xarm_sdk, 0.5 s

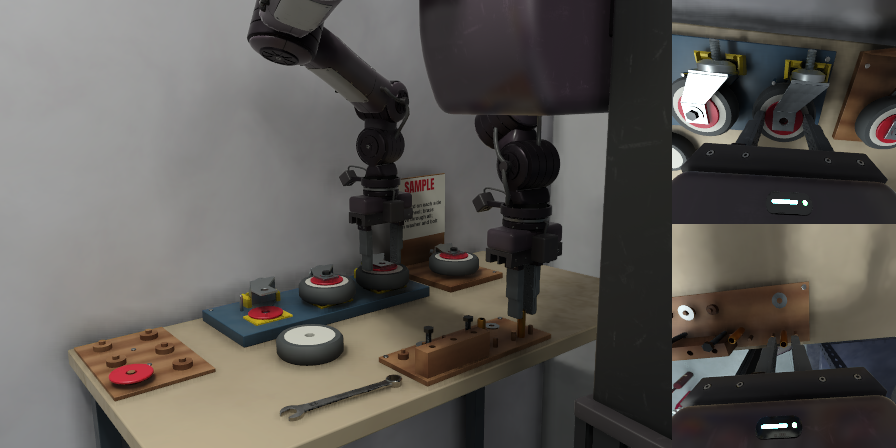R 221 -109 894, 0 1 -100, 15 -99 -1, 20. L 510 -40 909, 0 1 -100, 17 -99 -1, 55. Base. Camera -447 506 1202, 88 -42 -20, -44 -90 -3
right.set_servo_cartesian([221.5, -109.4, 893.6, -179.5, -0.1, 8.7])
right.set_gripper_position(156)
left.set_servo_cartesian([509.7, -39.6, 908.6, -179.6, 0.1, 9.8])
left.set_gripper_position(427)
base.move(0.0, 0.0, 0.0)

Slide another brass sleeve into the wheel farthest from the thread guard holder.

right.set_servo_cartesian([221.8, -109.4, 893.8, -179.5, -0.2, 8.8])
right.set_gripper_position(0)
left.set_servo_cartesian([509.3, -40.1, 908.2, -179.6, 0.1, 9.8])
left.set_gripper_position(543)
base.move(-0.1, 0.0, 0.0)
